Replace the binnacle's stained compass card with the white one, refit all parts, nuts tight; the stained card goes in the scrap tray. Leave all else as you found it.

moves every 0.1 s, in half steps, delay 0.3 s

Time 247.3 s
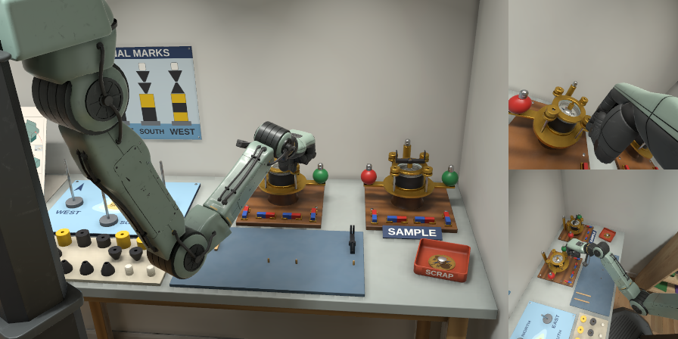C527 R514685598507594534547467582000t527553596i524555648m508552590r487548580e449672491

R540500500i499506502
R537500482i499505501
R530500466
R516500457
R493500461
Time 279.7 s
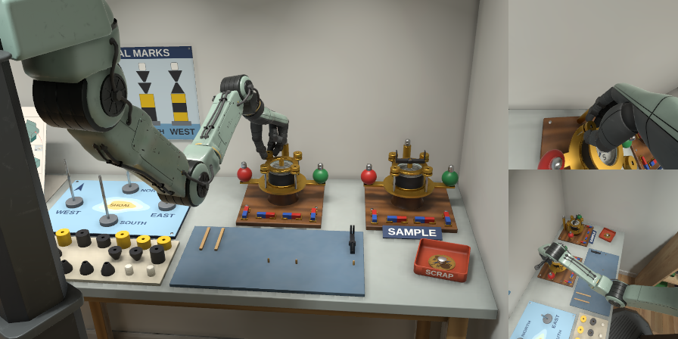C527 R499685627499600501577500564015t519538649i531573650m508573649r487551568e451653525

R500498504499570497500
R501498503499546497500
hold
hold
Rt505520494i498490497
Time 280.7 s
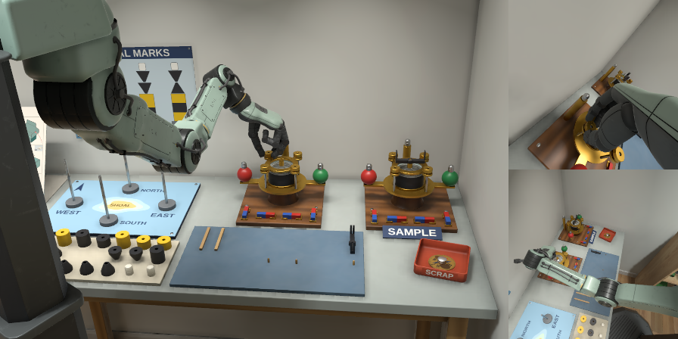C527 R499685627500600500600500502016t519537649i531573650m508573650r487552568e446640539

R500502500500442500500t501499500i500502500m500501500
R501502498500430500500t501496500i500506500m500505500r500499501
R501500498500428500500t501495500i500506500m500507500r500498506
R501500498500430500500
R500502500500430500500t500499500m500502500r500499507
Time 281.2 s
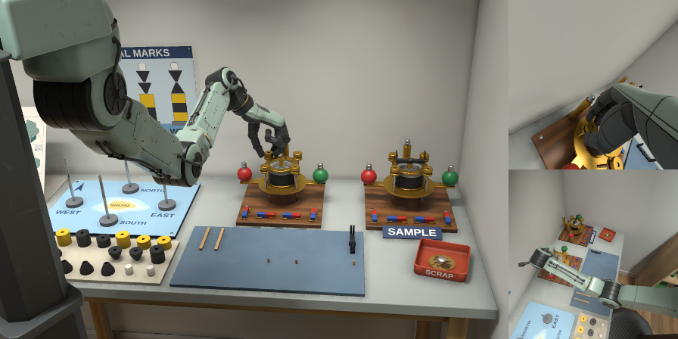C527 R499685627500600500595500532022t519535649i531575650m508576650r487552568e447645534

R500502500499432502500i499501500r500499506
R503500499501432503500t500501500m500499500r500499505
R503500499501432503500r500499503
R501500498501450503500
R500500500501478503500r500500501
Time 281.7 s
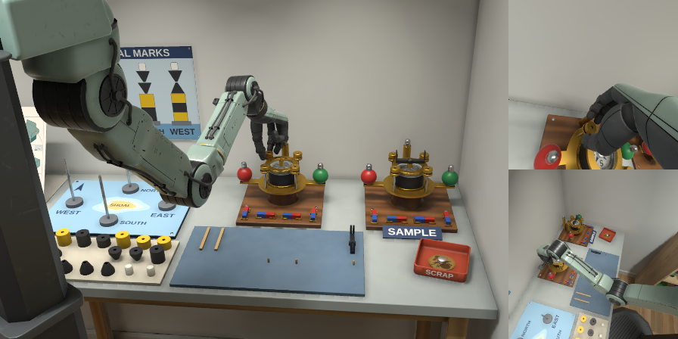C527 R499685627501600500549500587031t519531649i531581650m508581650r487549578e454653524

hold
hold
Ri500499500
Rt500504500i500495500m500496500
Rt500505500i500494500m500495500
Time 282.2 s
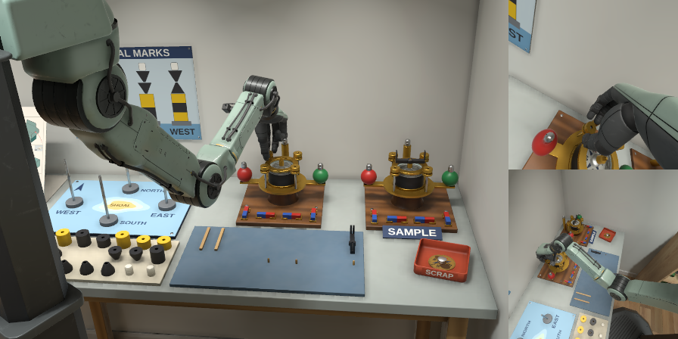C527 R499685627500600500528500596030t520531649i530581650m508581650r487549580e457652523

Ri500494500m500495500
Rt500504500i500494500m500495500
R500500500t500499500i500494500m500495500
Ri500498500m500495500
Rt500503499i500497499m500499499
Rt501512497i499494498m500497498r500500498
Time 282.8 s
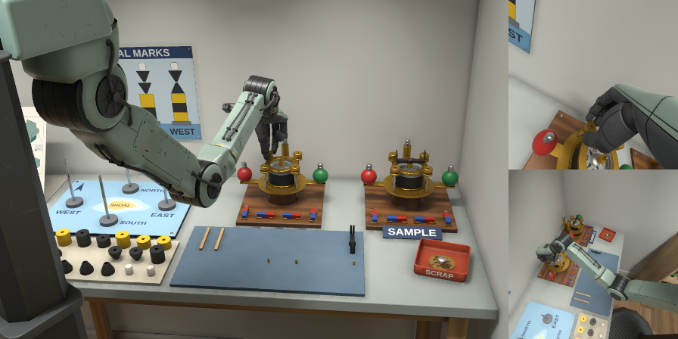C527 R499685627500600500528500596020t519535649i531574650m508575650r487549580e457652523

Rt502519495i499491497m499494497r500500496
Rt501516496i499492497
R500500500500518500500r500500496
R500500500500546500500r500500497
R500500500498564499500r500500497
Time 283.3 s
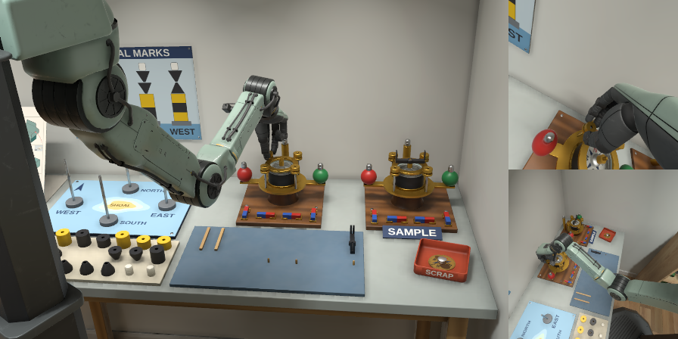C527 R499685627499600500528500596016t519537648i531572650m508572650r487549577e457652523

R500500500498570499500t503516495i498492497r500501497
R500500500499570497500t503518495i498490497m500493497r500501497
R500500500499568497500t503520494m500492496r500501497
R499500502500570500500i497489496r500501497
R499500502500572500500t504517495i497491497m500493497
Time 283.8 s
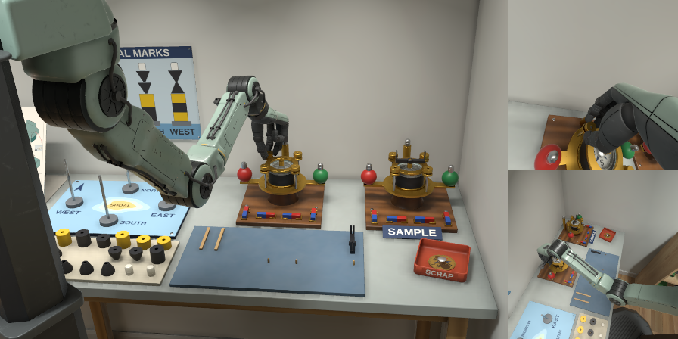C527 R499685627499600500571500571016t519537648i531571650m507572649r487549572e450652526

R500500500498574499500t505515496i498492497r500501498
R500498500498564499500t506514497i499493498m500494498r499501499
R500498500498534499500t506516496i498492497m500492497
Rt507519495i498491497m500491496
Rt508521494i497490497m499489496
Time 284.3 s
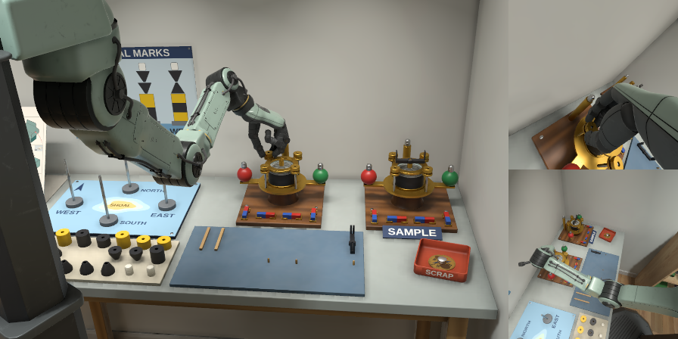C527 R499685627499600501599500517016t517537648i531571650m508573649r487551568e447644536

hold
Rt505512497i498494498m499493498
Rt501502499i500499499m501499499
R501498498t500499500i501500500m501500500
Ri500501500m501501500
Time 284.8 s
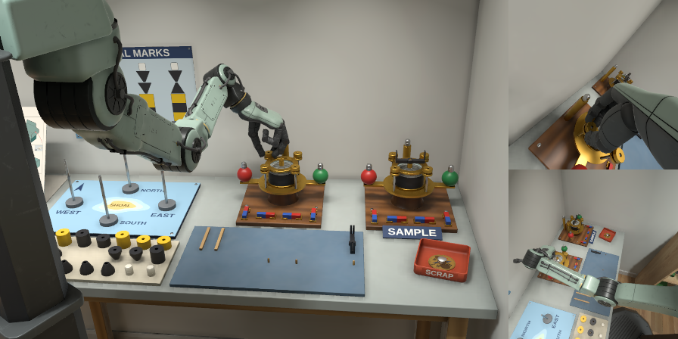C527 R499685627500600500600500503016t516537648i531571650m508574650r486551568e446639540

Rt501499500m500501500
R498494499i500501500
R498486499t501496499i500504499m500504499
R500472500t502495500i499509499m500505500r500498505
R501464496500492500500t502497501r501499506
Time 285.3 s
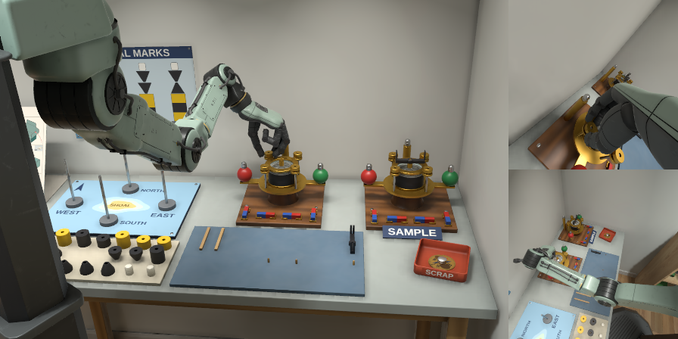C527 R499685627500600500600500502021t516534648i531573650m509576650r486551568e447639540

R508466490500470500500t502500501i499504500r501499506
R513474483500452500500r500499506
R514486480502440501500t501501500r500499506
R517496477500432500500
R517500477500428500500
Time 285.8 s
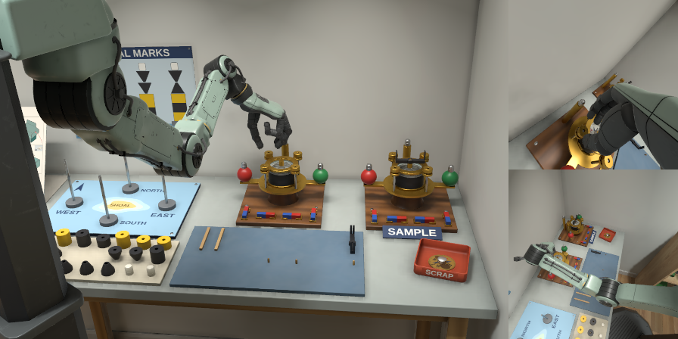C527 R500676625500600500597500523030t518531649i530581650m509581650r487549575e448644535

R517502478502430501500
R517502477501430503500
R517502477499430502500
R517500478500432500500
R517502478500432500500
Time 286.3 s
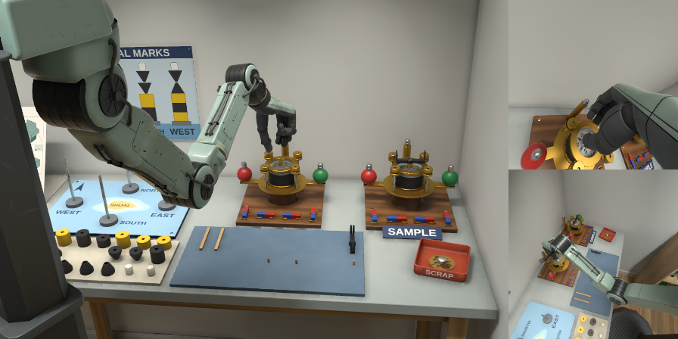C527 R504676619500600500562500578030t519532649i530581650m509581650r487549579e455654522

R517502478499430502500
R517500477501428503500
R519500477501428503500
R519500477499428502500
R517500477497426501500
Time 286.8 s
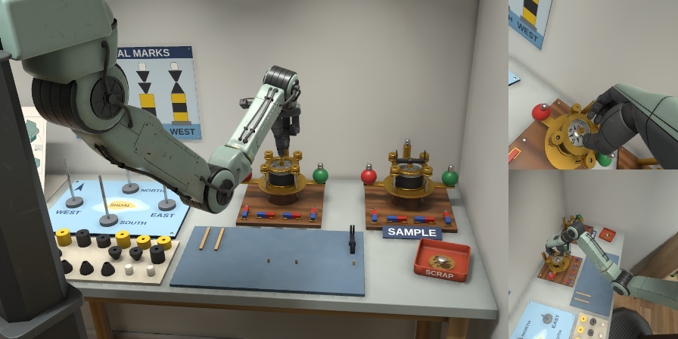C527 R508676613501600500506500600030t519532649i530581650m509581650r487549579e464653518

R517502478499428502500
R516502480499436502500
R514500480497440501500
R513502482497444501500
R510508485500452500500
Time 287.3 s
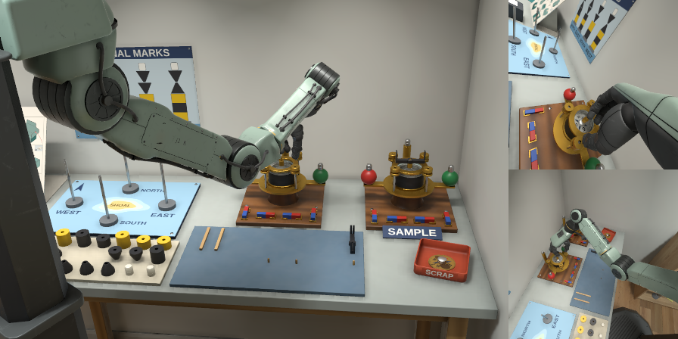C527 R514677607500600501436500577030t519532649i530581650m509581650r487549579e481637523

R509514488500462500500
R505522493500478500500
R501528496500492500500
R501530498
R500524500
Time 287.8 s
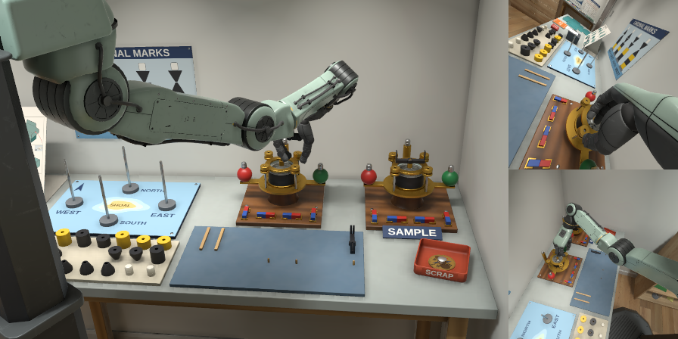C527 R517680603500600501411499546030t519532649i530581650m509581650r487549579e488620530

R500514500
hold
Rm499500500
hold
Rt501502500m500497500
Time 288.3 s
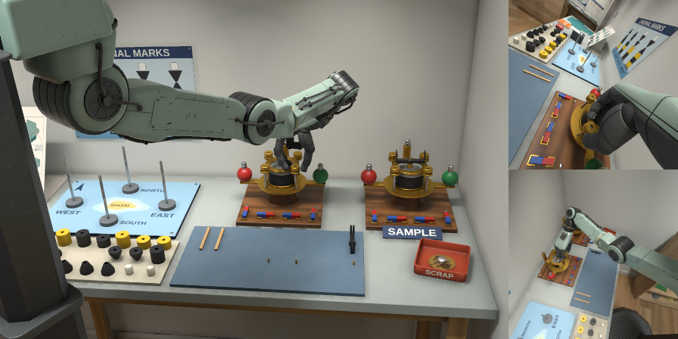C527 R517685603500600500411500545030t519532649i530581650m509581650r487549579e489619530

Rt501506500i500496501m500494500
hold
Rt500505500i500495500m500494500
Rt499500500i500494500m500494500
Ri500493500m500499500
Ri500494500m500500499
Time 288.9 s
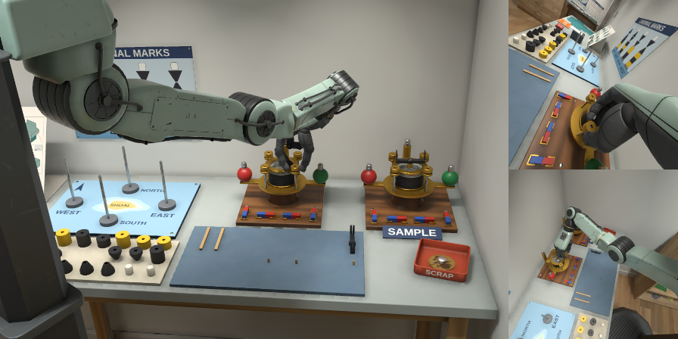C527 R517685603500600500411500545021t520536649i530578651m508575650r487549579e489619530

Rt501510498i500497499m500495498
Rt502516496i499495497m500492497r500500496
Rt502517495i499494497m500491497
R500500500500502500500t501516495i499493497
R499500502500514500500m499491497r500500497
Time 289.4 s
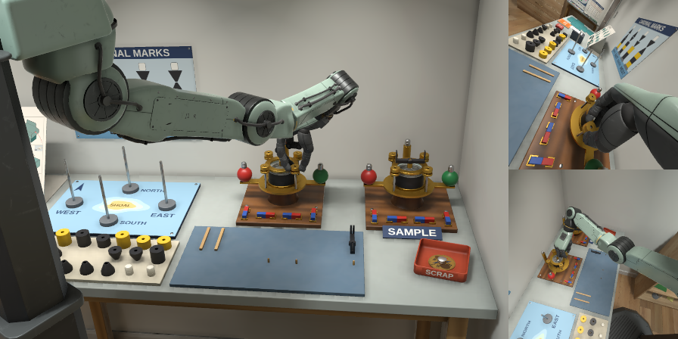C527 R516685603500600500411500545017t519537649i531573651m508573650r487549579e489619530

R500500500498528499500r500500497
R500500500500534500500t501517496i498493498r500500497
R500500500500536500500t502517495r500501497
R500500500500538500500r500501497
R500500500500548500500t502516496r500501497
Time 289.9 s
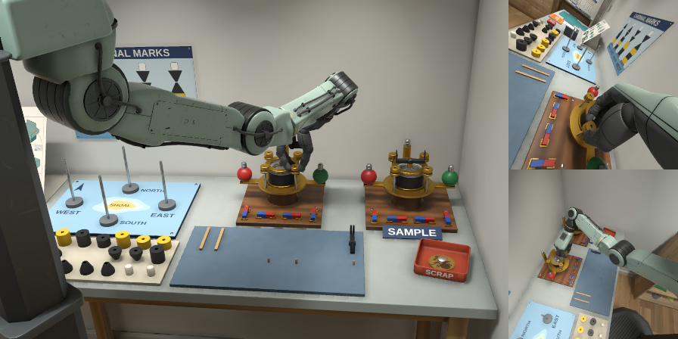C527 R517685603500600500418500558016t519538649i531573650m508572650r487549573e486629526

R500500500500558500500t501516495m500491496r500501497
R500500500500564500500t502519494i498490497m500490496
R499500502500570500500t502522493i498489497m499489495r500501499
R499500502500576500500
R497500501500576500500
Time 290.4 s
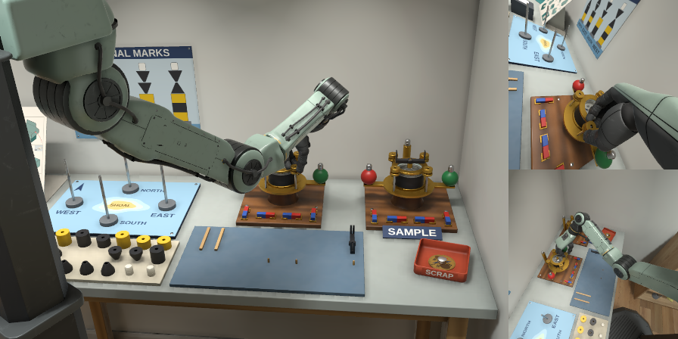C527 R517685603500600500448500585016t520538649i531573650m508572650r487550569e479643518

R499500502501574498500
R499500502501574498500
R499500502500574500500
R499500502498572499500
R499500502498570499500
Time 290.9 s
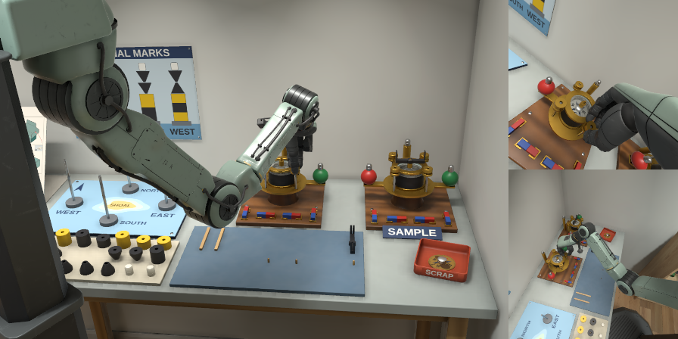C527 R516685602500600500523500597015t520538649i531572650m507572650r487551568e463659509

R499500502498572499500
R499500502498574499500
R499500502498574499500
R499500502498576499500
R501500503496578499500
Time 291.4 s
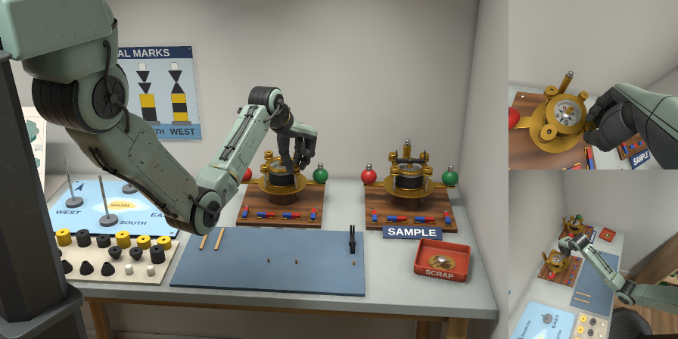C527 R516685603499600501580500560015t519538649i531572650m507572650r487551568e455660512

R502500501498578499500
R500500500498580499500t512521494m500487495
R499498502498566499500
R499498502497536501500t515521494i498490496m500490496
hold
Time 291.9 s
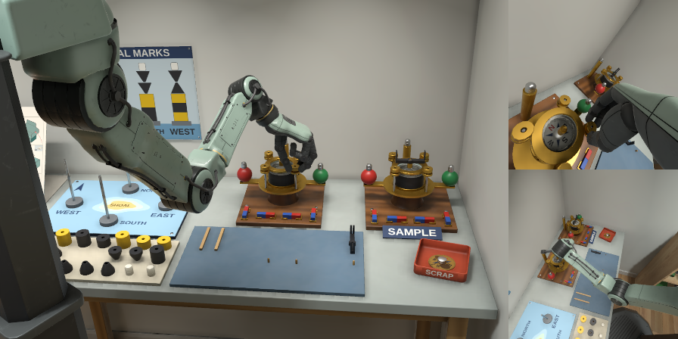C527 R516685603500600501600500491013t511539648i531572650m507571650r487551568e453650527

hold
R501500503
Rt504514497i498493498m500494498
Rt500502500i500499500m500499500
R501498503t499500500i500501500m500501500
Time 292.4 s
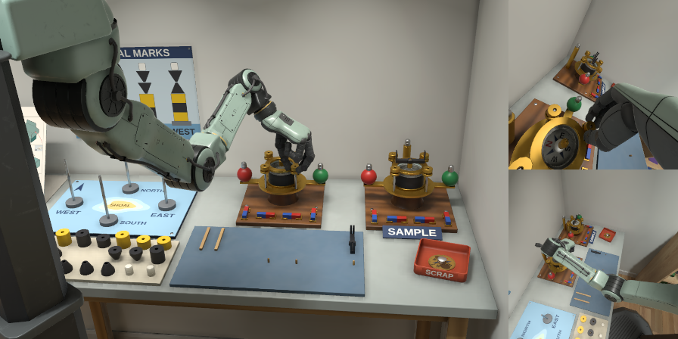C527 R516685602500600500594500467015t519538649i531573650m508571650r487551568e454646531

Rt500500499
Rt500500499m500501499
R499496502t500500499i500501500m500501500
R499486502t500497500i500504500m500504500
R500472500t501493500i500507500m500509499r500498505
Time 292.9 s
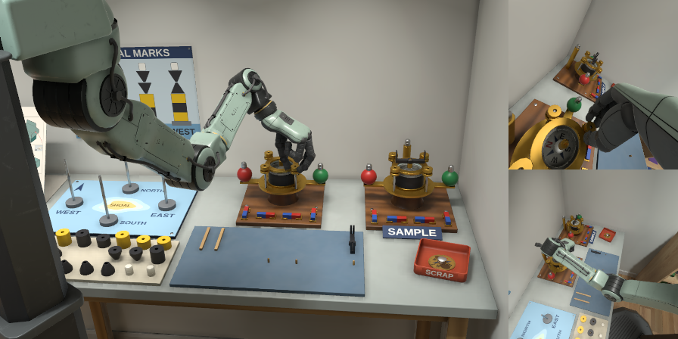C527 R516685603500600500594500467019t518535649i531574650m508573651r487551568e454646531

R497458503500498500500t501491500i500509500m500512499r500499506
R491448514500494500500t501491500i500510500m500511500r500499506
R481448527500488500500r500499506
R469460542500482500500r500499506
R465474549500480500500r500499504
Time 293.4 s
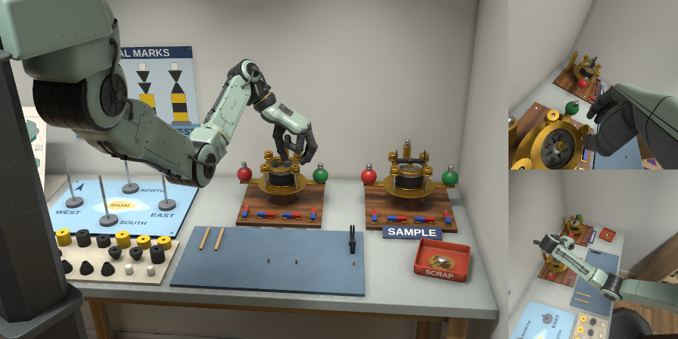C527 R516677604500600500595500469036t519528649i531583650m508584650r487550573e454645532

R471484543500482500500
R481490527500488500500r500500501
hold
hold
hold
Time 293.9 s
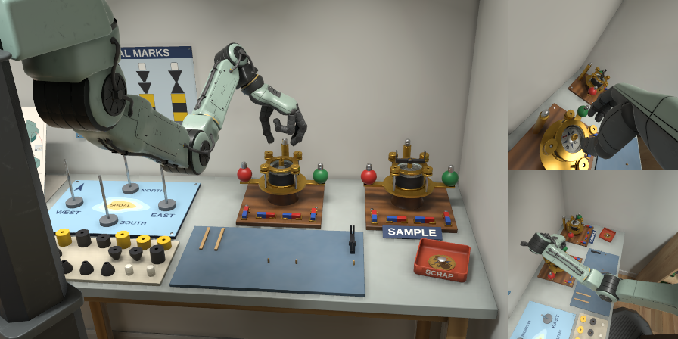C527 R508669615500600499599500485045t519524649i531588650m508588650r487548579e451639538

hold
Ri499501500
Rt500494501i498509501m500491495
R500500500t500481502i494522502m499477479
Rt500470500i492529500m499467457
Rt501471497i491526496m500476451
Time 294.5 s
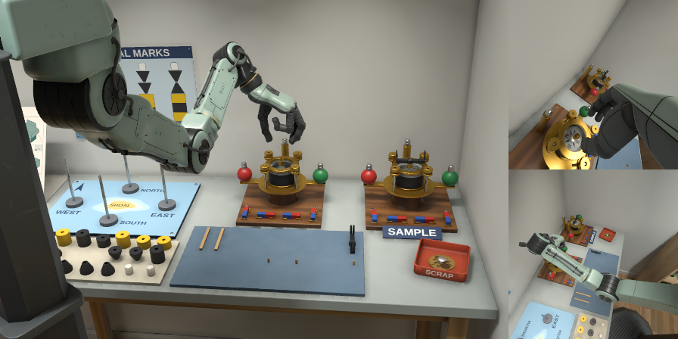C527 R508669615500600500599500485047t519522649i530590651m508586649r487549580e451639538

Rt501482497m501489468
Rm501499485
Rm501499493
Rm500500495
hold
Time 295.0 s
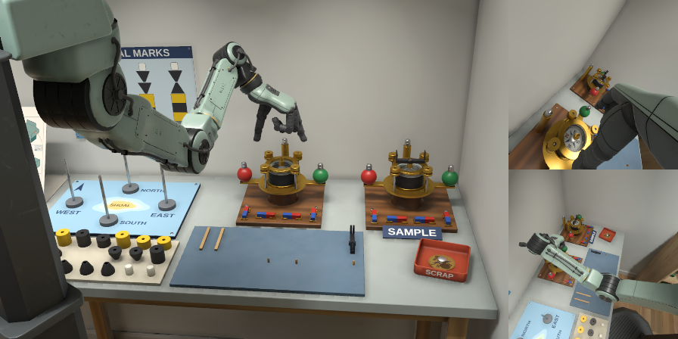C527 R508669615500600500599500485079t519488648i520620650m507553595r487549580e451639538

R503502497500496500500t500502501i499500500
R514506480500484500500t500505501i500497500
R527510457500470500500t500508501
R538514438500458500500t500510501i500497500
R547518426502450501500t500509500i500496499
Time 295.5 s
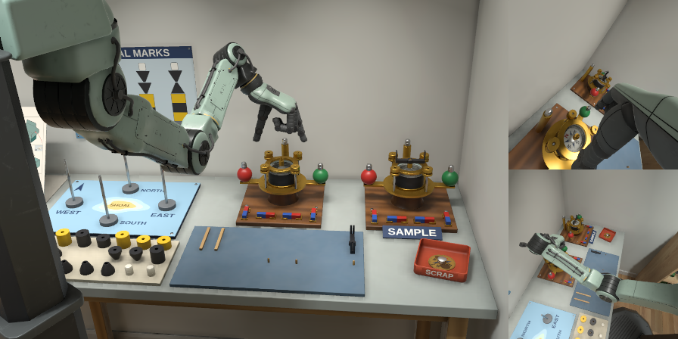C527 R508669614500600500599500488079t520488648i519619650m508553589r487549580e451640538

R552522419502442501500t500503499i500496500
R555524416500440500500i500497500
R556528414500440500500t500499500
R554534413500440500500t500505501i500494501m500500499r500500499
R553540417500442500500t500501500i499500500m501500500r500499500
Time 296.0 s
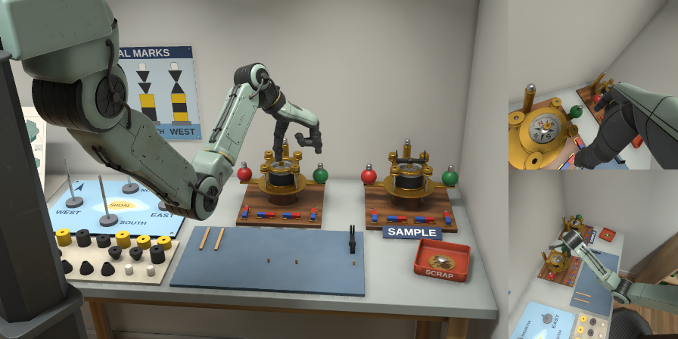C527 R522674593500600500592500539064t520499649i520612650m508553589r487549580e457659513

R552544419500442500500t500503500i500498500
R551550421500444500500t500510500i501491500m500500497r500500497
R550552423500446500500t500519500i501481500m500500496
R547552426500446500500t500497499i500505499m500500501r500500501
R546548430500448500500
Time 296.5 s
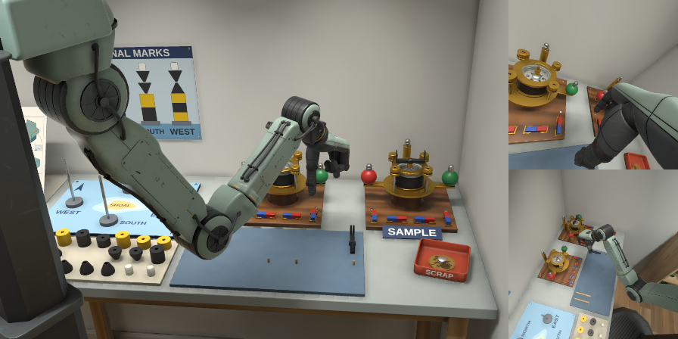C527 R537686570500600500556500583057t520504649i520607651m508553589r487548579e464666493

R536538443500460500500
R526526460500472500500t500495500
R512514479498484499500i500501500
hold
hold
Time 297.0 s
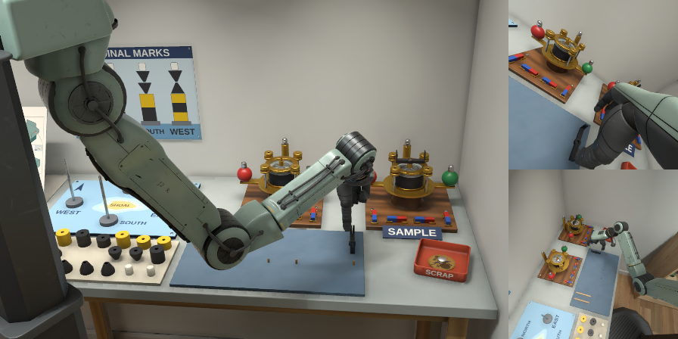C527 R547697554500600501520499598061t520502648i520611650m508553589r487548580e472664486

hold
hold
hold
hold
R502520501
R504540500499498502500
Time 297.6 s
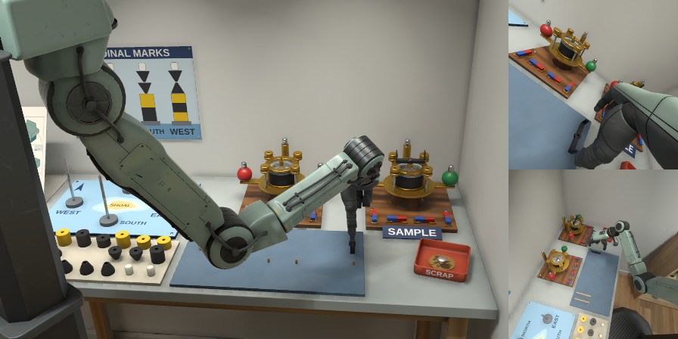C527 R548698552500600500515500599063t520500649i520612650m508553589r487548580e474663485

R503548499
R503546499
R498540499
R498528499
R500516500
